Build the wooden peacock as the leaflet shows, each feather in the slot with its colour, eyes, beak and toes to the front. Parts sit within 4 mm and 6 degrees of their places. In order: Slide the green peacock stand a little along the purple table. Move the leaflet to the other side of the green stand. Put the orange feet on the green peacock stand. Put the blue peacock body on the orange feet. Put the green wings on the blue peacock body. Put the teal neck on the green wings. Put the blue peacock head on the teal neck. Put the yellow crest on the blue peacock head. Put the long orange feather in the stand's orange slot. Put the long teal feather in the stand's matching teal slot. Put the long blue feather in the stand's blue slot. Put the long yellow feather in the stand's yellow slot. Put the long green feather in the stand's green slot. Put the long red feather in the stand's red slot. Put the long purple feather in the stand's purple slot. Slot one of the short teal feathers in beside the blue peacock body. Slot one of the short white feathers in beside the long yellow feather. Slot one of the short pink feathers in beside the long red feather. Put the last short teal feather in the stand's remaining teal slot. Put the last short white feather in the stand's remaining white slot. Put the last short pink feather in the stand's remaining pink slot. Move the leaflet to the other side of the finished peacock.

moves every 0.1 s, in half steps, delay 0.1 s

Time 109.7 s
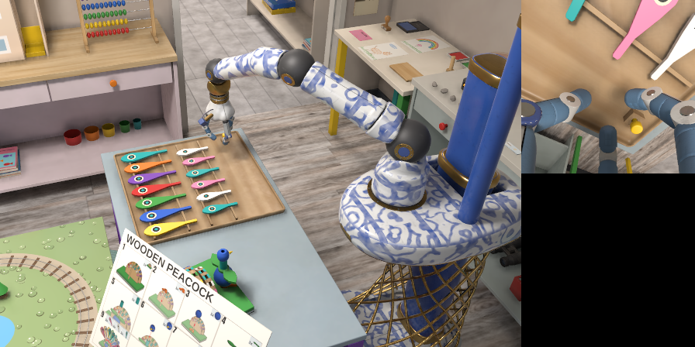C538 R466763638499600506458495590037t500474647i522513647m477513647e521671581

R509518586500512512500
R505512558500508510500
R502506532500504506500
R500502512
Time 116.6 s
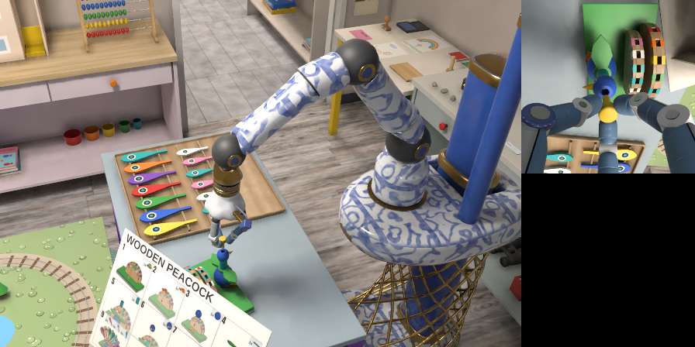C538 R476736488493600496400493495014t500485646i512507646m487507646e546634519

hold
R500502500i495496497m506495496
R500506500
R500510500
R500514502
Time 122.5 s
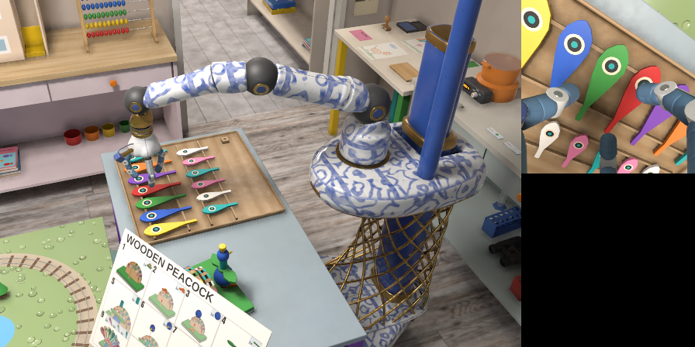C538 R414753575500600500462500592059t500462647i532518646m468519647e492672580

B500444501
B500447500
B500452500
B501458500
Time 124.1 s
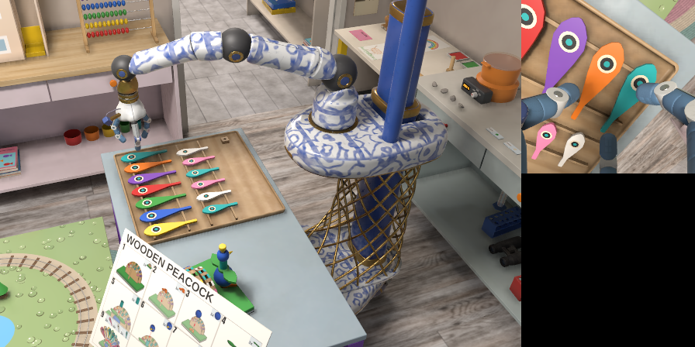C538 R399754613500600500462500592059t500462647i532518646m468519647e479673615

R500546500e500542500
R500548500e498542500
R500542500e500540500
R500536500e500538500
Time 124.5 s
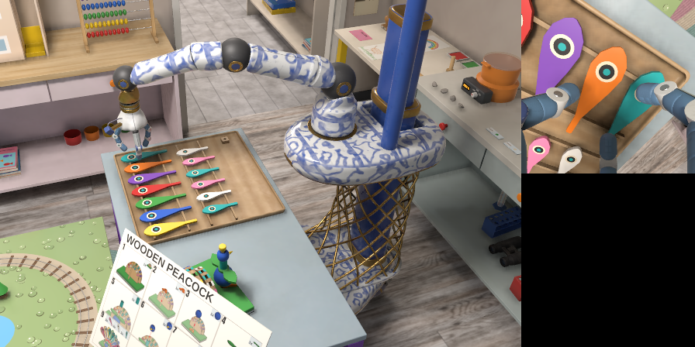C538 R399764613500600500462500592059t500462647i532518646m468519647e478683615

R502532500e502536500
R500522500e502532500
R500508500
hold
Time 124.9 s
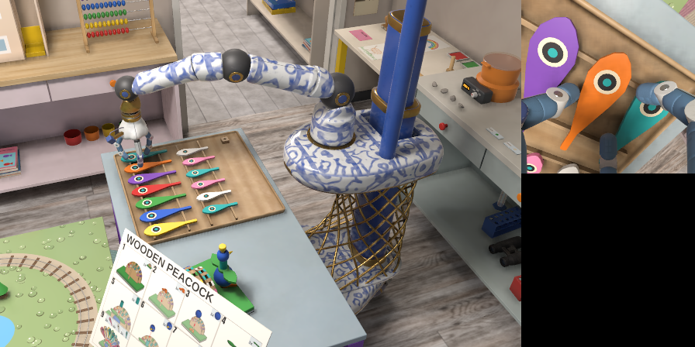C538 R399770613500600500462500592059t500462647i532518646m468519647e479689615

hold
hold
hold
R500506500t500499500i501501500m499500500
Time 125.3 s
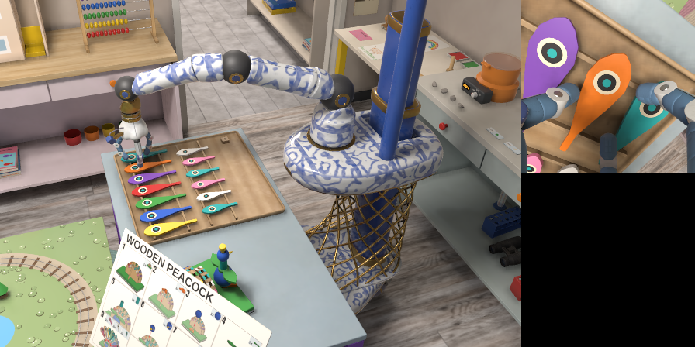C538 R399770613500600500462500592059t500462647i532518646m468519647e479688615

R500516498
R500526498
R500532498
R500528500
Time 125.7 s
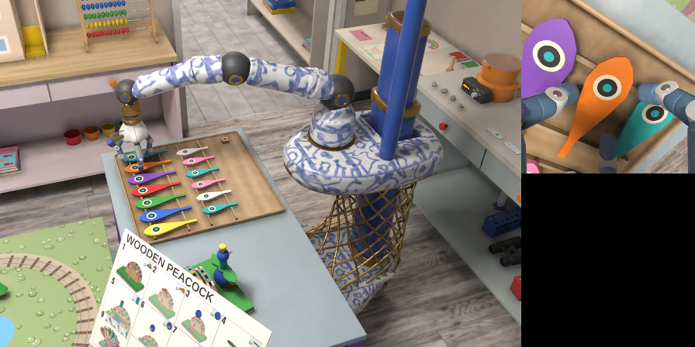C538 R399774613500600500462500592061t500461647i533519646m467519647e478691615

R500518500
R500508500
hold
hold
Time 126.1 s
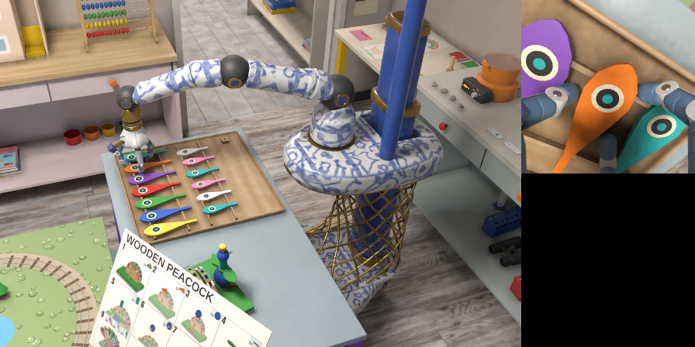C538 R399777613500600500462500592061t500461647i533519646m467519647e478692615

hold
R496498496t500505500i496498500m505497500
R492498492
Rt500505500i496498500m505497500
Rt500501500i501500500m505497500
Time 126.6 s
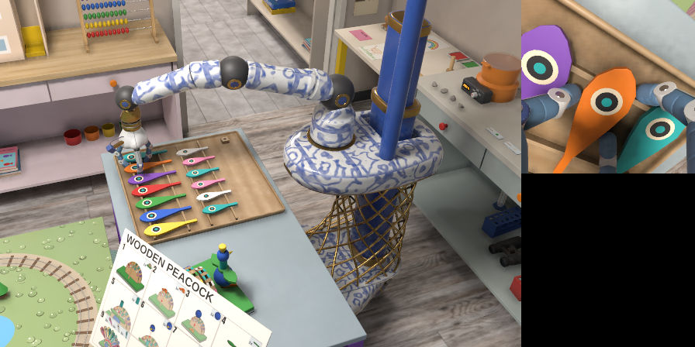C538 R398777611500600500462500592054t500465647i531518647m471517647e477694615

Rt500502499i499498499m502499499
R500498500t500506498i494496498m506497497
R500494500t500507498i492495498m506496497
R500490500m505496498
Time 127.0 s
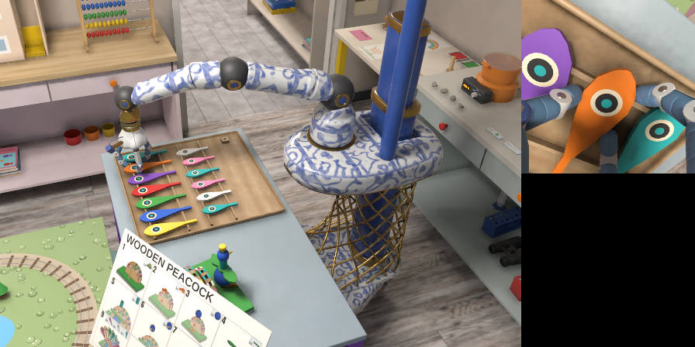C538 R398777611500600500462500592050t500466646i529518646m474516646e477693615

R500482500i495495499m503496500
R500476500i496494499
R500472500
R500470500
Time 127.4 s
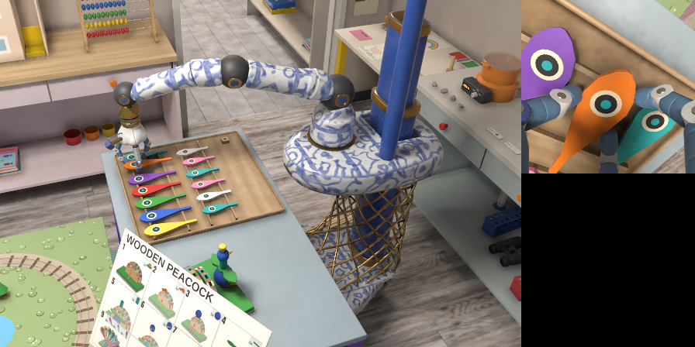C538 R398772611500600500462500592049t500466646i528518646m475516646e478692615

R500474500
R502480500
R500488500
Ri497493499m501496499
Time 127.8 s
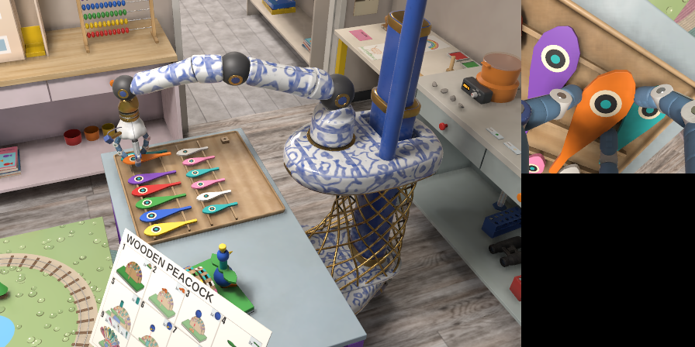C538 R398768611500600500462500592049t500465647i528518646m475515646e478690615

hold
hold
R506494486500498500500
R514490466498496500500
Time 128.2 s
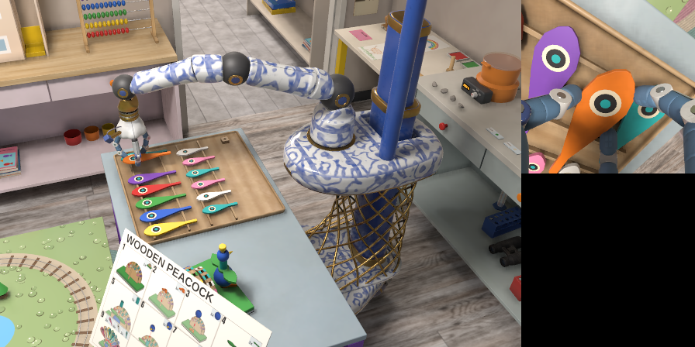C538 R399767610500600500461500592049t500465647i529517646m475515646e479689615

R525482440496492500500
R533476418494488502500
R541472401490484508500
R545470391486482514500
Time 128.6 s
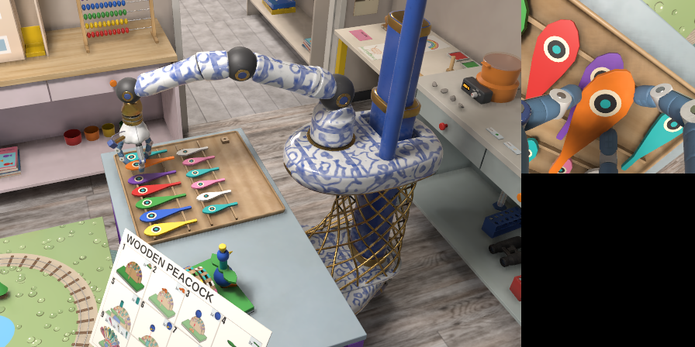C538 R406763593497600495453503588049t500465647i529517646m475515646e485679607

R545470389484482518500
R543470387482482522500m500496499
R543470387480482524500
R543472389480482526500
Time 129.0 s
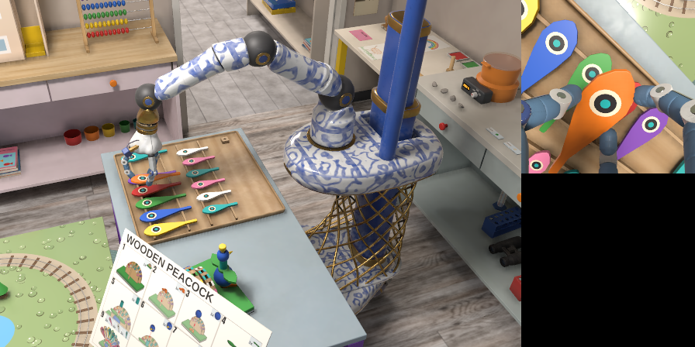C538 R415756568483597480441506581050t500465647i529517646m474515646e498665602

R543472387480482528500
R543470389480482530500
R541470388480484532500
R541468389480484534500
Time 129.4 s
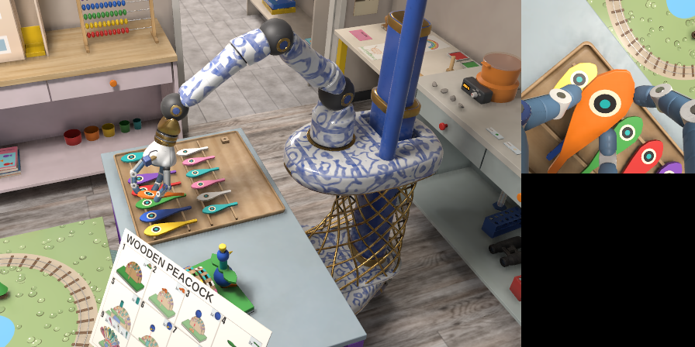C538 R424750543466586463430502571050t500465647i528517646m474515646e508656599

R541466388480486538500
R543464389479486542500
R545464391481488546500
R545462393483490548500
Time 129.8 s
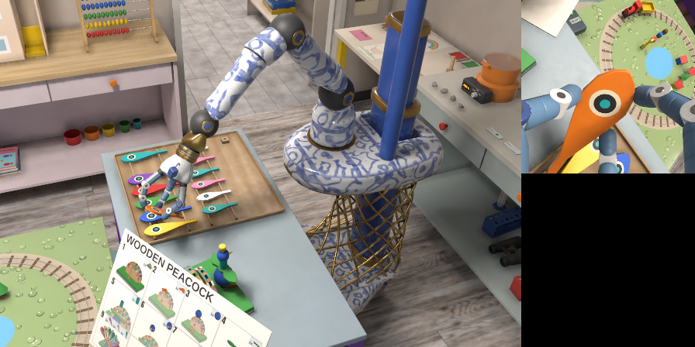C538 R433742518446566448424489564050t500465647i528517646m474515646e515653597

R549460393483492552500
R553460395483494554500
R557462397485498558500
R561466397489502560500
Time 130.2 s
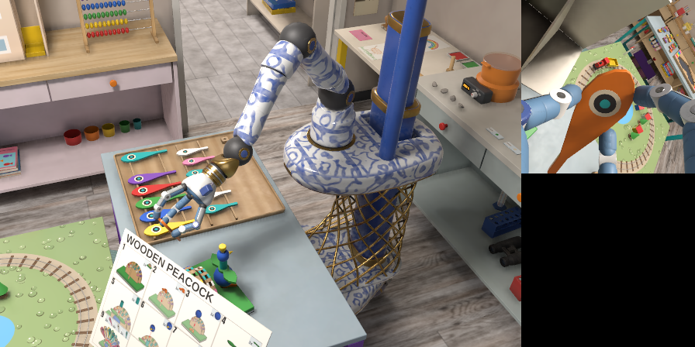C538 R444732495428535440430467564050t500465647i528517646m474515646e522657584

R567474399493504558500
R573482399499506554500
R577492401507506544500
R579504403512506534500
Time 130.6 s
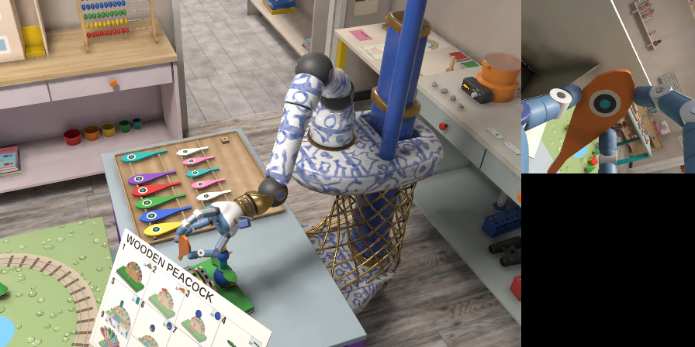C538 R460727473419505442450443565050t500465647i528517646m474514646e533671566

R579516409514506524500
R575524417516506514500
R561528435512506508500
R545528455506504506500
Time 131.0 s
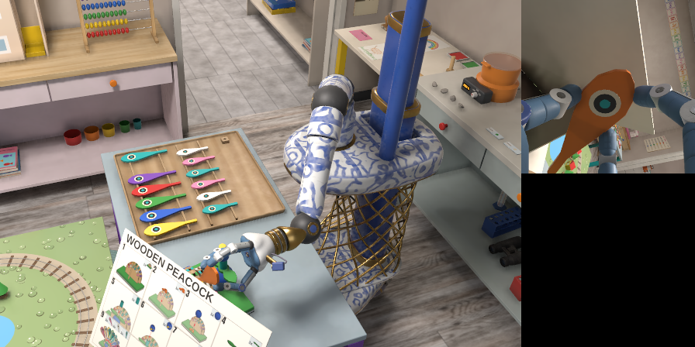C538 R476732455415501447461431561050t500465647i528517646m474514646e542687555

R522522478
R506516496
R498510502
R498506504
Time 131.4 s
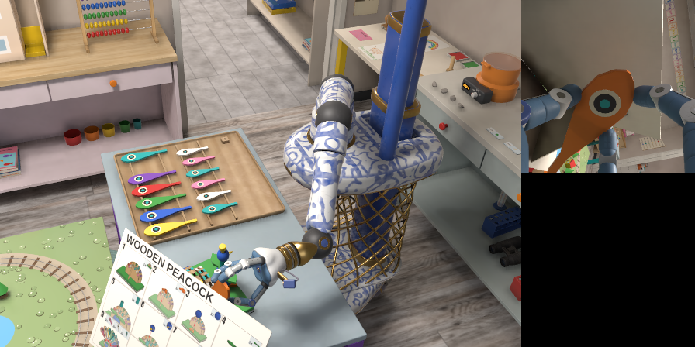C538 R478736452415500448463430561050t500465647i528517646m474514646e543692553

hold
R498498502502500500500
hold
R500500500500500500500
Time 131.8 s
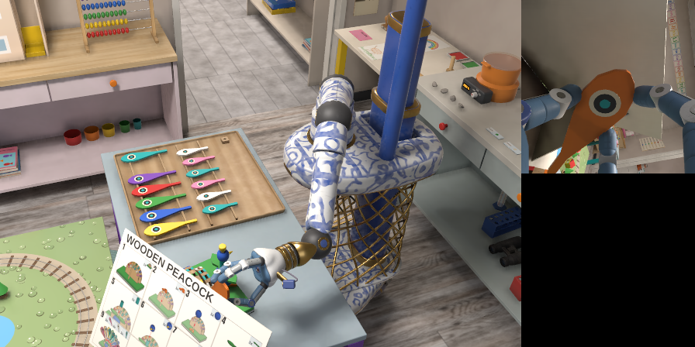C538 R478736453415500447463429560050t500465647i528517646m474514646e543692553

hold
R496502502
R492504506
R494508508
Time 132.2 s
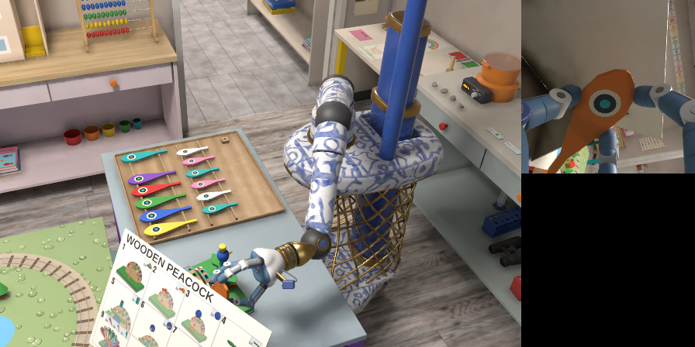C538 R477737453415500447463429560050t500465647i528517646m474514646e543692553

R496508508
R496508506
R494508506
R496508506
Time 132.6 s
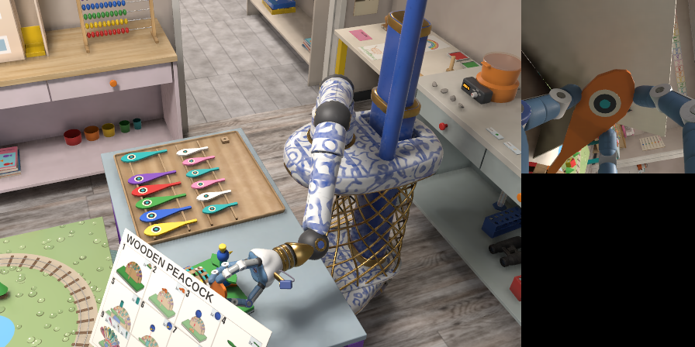C538 R476739455415500447463429560050t500465647i528517646m474514646e543692553

R496506506
R496504506
R498504506
hold
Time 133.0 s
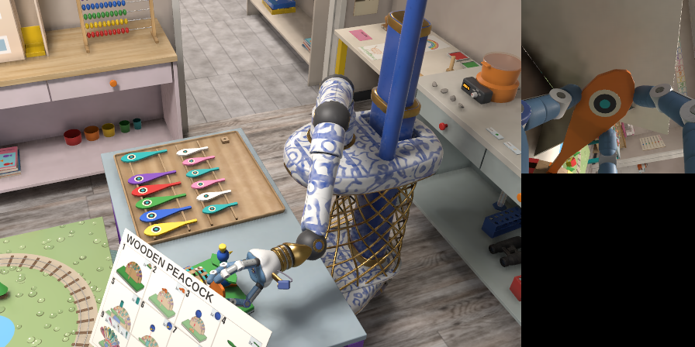C538 R476740456415500447463429560050t500465647i528517646m474514646e542692553

hold
R500500500
hold
R498502502
R496506506
R494512510
